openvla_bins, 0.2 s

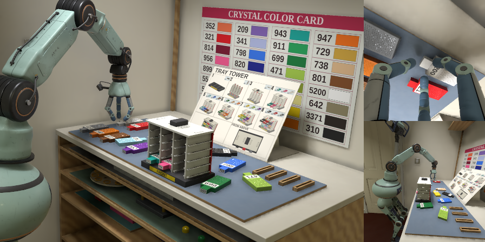R -256 -18 1851, -4 96 27, 76 -14 64, 37, tips 0 -26 147, 23 13 146, -23 13 146. Base. Camera 527, 5 -96 -26

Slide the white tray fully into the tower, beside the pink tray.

126 134 128 128 126 128 66 128 128 128 128 128 128 128 128 128 128 128 128
